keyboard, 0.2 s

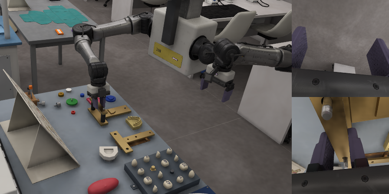R -114 866 1308, 10 98 -16, 84 0 55, 25. L 345 602 1082, 0 100 0, -68 0 74, 94. Base. Camera 948, 7 52 85, 99 -13 0

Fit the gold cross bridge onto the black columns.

R> z12
